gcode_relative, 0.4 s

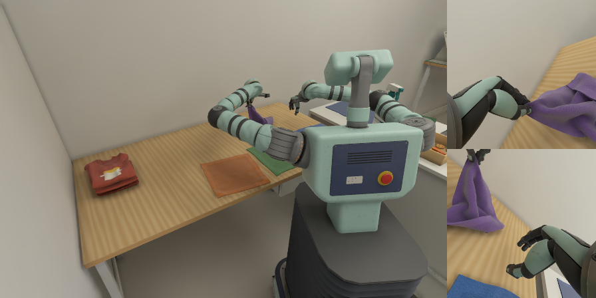R 660 33 902, 14 3 -99, 97 20 14, 40, tips 13 13 104, 18 66 105, 4 66 105. L 706 271 933, 26 2 -97, -96 -7 -26, 0, tips 14 -31 105, 19 -43 106, 6 -43 104. Base. Camera -630 452 1523, 84 -2 -55, -5 -100 -4

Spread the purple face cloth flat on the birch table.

T1 G91 G1 X0.0 Y0.0 Z0.0 A0.0 B0.0 C0.0 S40.4
T2 G91 G1 X0.5 Y-8.3 Z57.8 A0.6 B-8.3 C0.0 S0.0
